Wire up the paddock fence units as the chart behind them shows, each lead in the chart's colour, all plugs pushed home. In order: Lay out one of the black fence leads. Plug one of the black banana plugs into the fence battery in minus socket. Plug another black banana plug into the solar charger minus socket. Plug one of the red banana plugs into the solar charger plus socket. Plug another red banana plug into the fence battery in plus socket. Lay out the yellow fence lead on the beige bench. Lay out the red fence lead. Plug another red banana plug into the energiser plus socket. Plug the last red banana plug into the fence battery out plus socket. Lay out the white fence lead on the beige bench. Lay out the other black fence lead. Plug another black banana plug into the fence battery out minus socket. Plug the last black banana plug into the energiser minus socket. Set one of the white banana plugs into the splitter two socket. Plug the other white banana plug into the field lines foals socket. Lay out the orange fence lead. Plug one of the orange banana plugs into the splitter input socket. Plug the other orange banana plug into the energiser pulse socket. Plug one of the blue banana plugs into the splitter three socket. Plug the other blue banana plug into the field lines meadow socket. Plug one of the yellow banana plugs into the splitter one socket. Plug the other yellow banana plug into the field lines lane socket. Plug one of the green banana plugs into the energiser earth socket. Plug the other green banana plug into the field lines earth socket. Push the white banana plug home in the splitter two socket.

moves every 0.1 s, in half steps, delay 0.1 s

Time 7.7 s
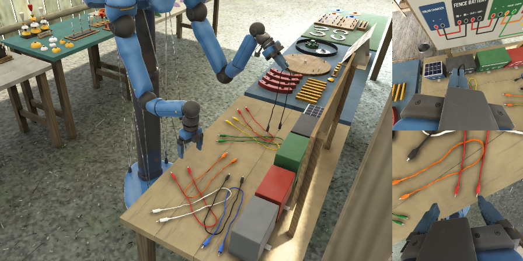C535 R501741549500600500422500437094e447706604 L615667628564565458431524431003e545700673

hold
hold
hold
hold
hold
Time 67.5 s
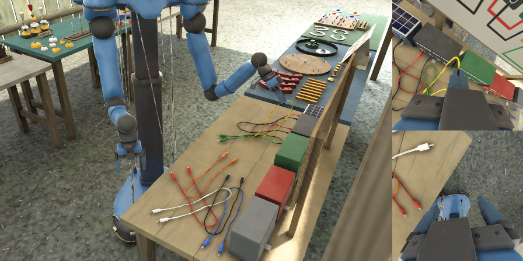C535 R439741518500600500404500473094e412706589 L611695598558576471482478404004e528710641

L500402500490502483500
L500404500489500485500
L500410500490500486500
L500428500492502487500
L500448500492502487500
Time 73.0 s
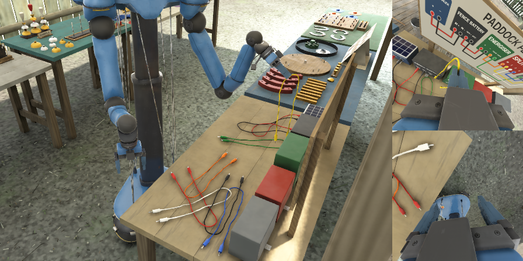C535 R439741518500600500404500473094e412706589 L611664597571560462475471408004e541703634

hold
hold
hold
hold
hold
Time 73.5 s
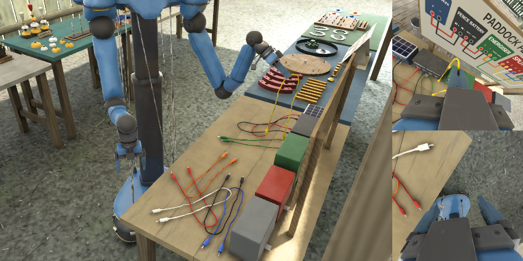C535 R439741518500600500404500473094e412706589 L611664597571560462475471408004e541703634

hold
hold
hold
hold
hold
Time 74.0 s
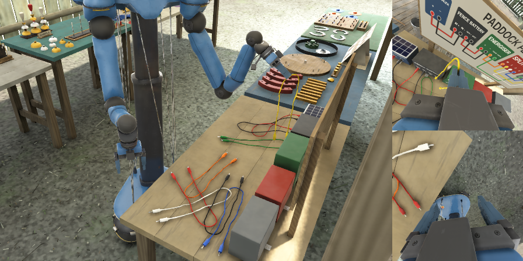C535 R439741518500600500404500473094e412706589 L611664597571560462475471408004e541703634

hold
hold
hold
hold
hold
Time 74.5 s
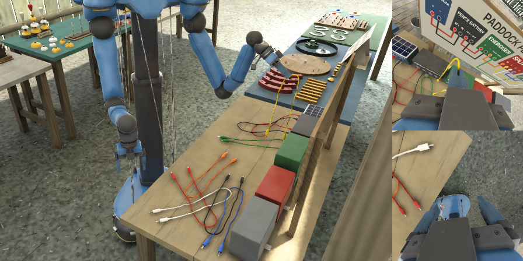C535 R439741518500600500404500473094e412706589 L611664597571560462475471408004e541703634

hold
hold
hold
hold
hold
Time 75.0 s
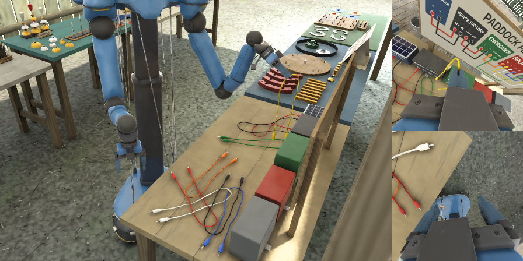C535 R439741518500600500404500473094e412706589 L611664597571560462475471408004e541703634

hold
hold
hold
hold
hold
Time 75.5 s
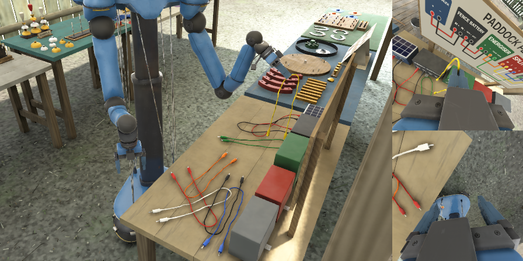C535 R439741518500600500404500473094e412706589 L611664597571560462475471408004e541703634

hold
hold
hold
hold
hold
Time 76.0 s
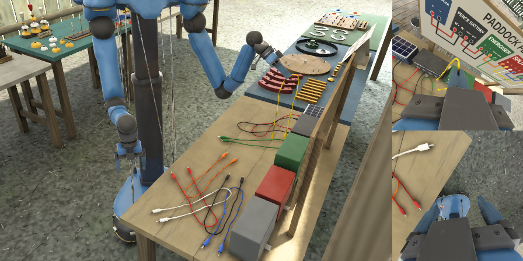C535 R439741518500600500404500473094e412706589 L611664597571560462475471408004e541703634

hold
hold
hold
hold
hold
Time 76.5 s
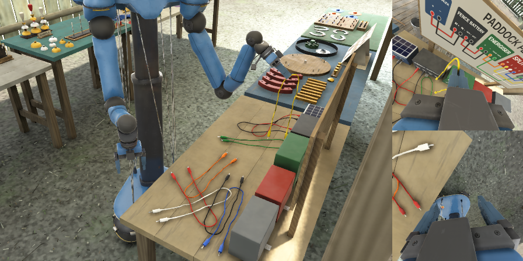C535 R439741518500600500404500473094e412706589 L611664597571560462475471408004e541703634

hold
hold
hold
hold
hold
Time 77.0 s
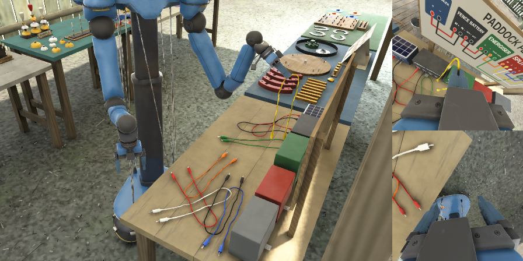C535 R439741518500600500404500473094e412706589 L611664597571560462475471408004e541703634

hold
hold
hold
hold
hold
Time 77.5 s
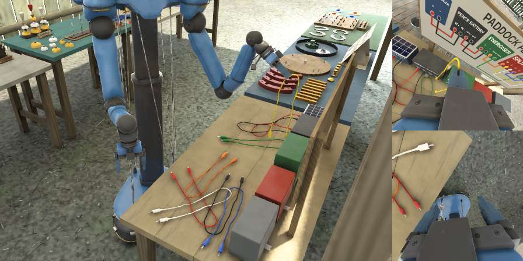C535 R439741518500600500404500473094e412706589 L611664597571560462475471408004e541703634

hold
hold
hold
hold
hold
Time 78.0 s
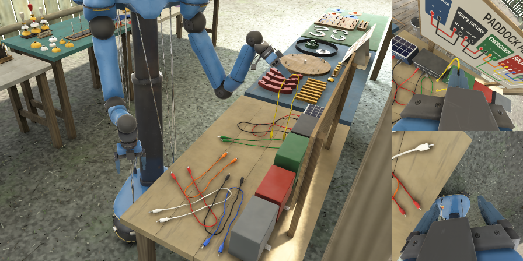C535 R439741518500600500404500473094e412706589 L611664597571560462475471408004e541703634

hold
hold
L482500484496502499500
L461500465491506499500
L441500448489510502500
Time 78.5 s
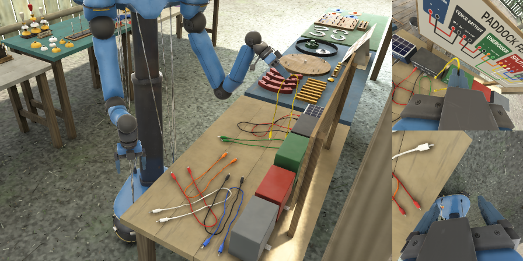C535 R439740518500600500404500473094e412706589 L608664595571559460474469408004e540703634

L428498436485512507500
L416500428483514510500
L408502422485516511500
L407500421485516514500
L407500421486516517500
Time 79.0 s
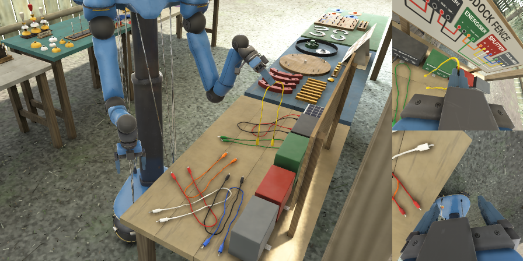C535 R439741518500600500404500473094e412706589 L586665576561557445467455417004e531706629

L407500421486516517500
L405500422486518517500
L404500424488518516500
L402500425490516517500
L402500425490516517500
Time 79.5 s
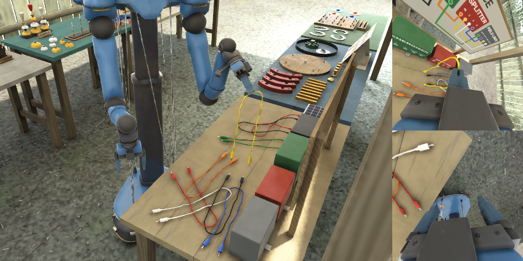C535 R439741518500600500404500473094e412706589 L560665555542557430463440429004e522706621

L402502427490516517500
L401500429492516519500
L398500429493516520500
L397500431497516518500
L397500434502514518500
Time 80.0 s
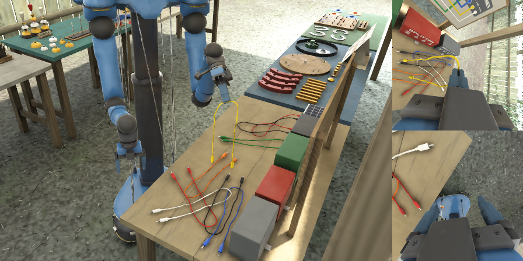C535 R439741518500600500404500473094e412706589 L533665535521558421465429439004e513704614

L395498437504514518500
L393500440507514517500
L393500443510514517500
L393500443511512515500
L395502444513510512500
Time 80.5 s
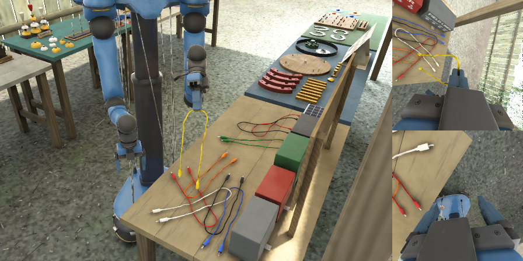C535 R439741518500600500404500473094e412706589 L504666518502565424469428438004e503698602

L398508449515510510500
L418526466514508508500
L444546485514506505500
L480562515512504501500
L507572542510502500500
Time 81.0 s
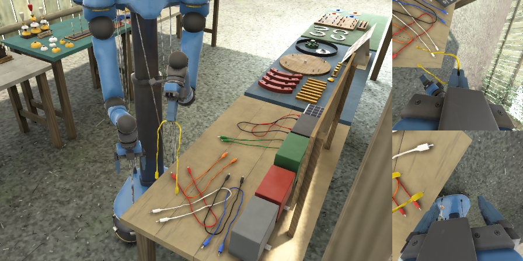C535 R439741517500600500404500473094e412706589 L482675510492575435469436430004e493694597

L525578565507500497500
L532582579507498497500
L532582587508498496500
L530582585510498497500
L530582585508498496500
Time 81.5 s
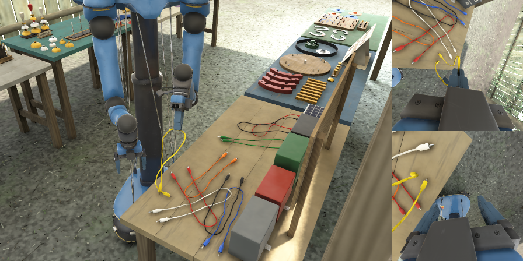C535 R439741518500600500404500473094e412706589 L489695528494579439468441426004e497706616

L530582585506500495500
L530582585505500496500
L533582585502498497500
L532582587501498496500
L530582585501498496500
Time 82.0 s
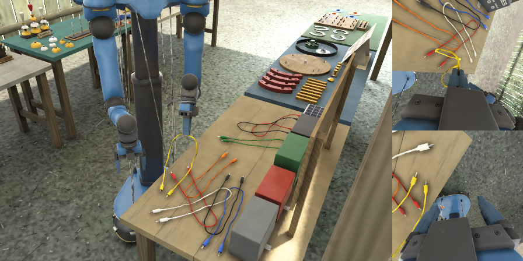C535 R439741518500600500404500473094e412706589 L497718551498582443467445423004e501715648

L530582585499498494500
L530582585500498493500
L530582585500498493500
L530584585500498493500
L530582585500498493500
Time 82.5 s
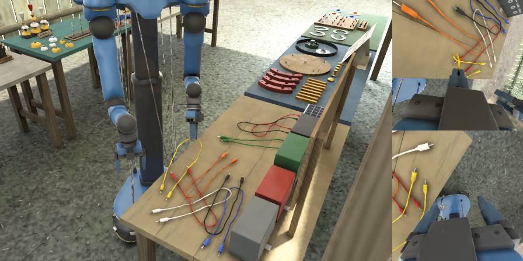C535 R439741518500600500404500473094e412706589 L505741575503582443465447423004e500710684

L529580583501498491500
L527572576501496491500
L522562565501496491500
L517546549500498493500
L513532534501498496526
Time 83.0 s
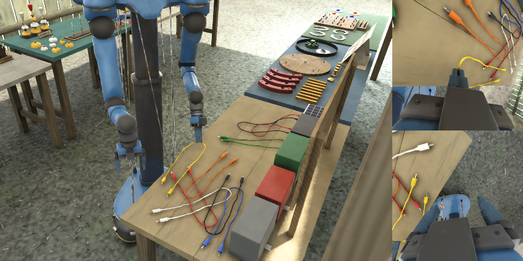C535 R439740518500600500404500473094e412706589 L512761595511582443463450421004e492700705

L507518517
L503506507501500498500
hold
hold
hold
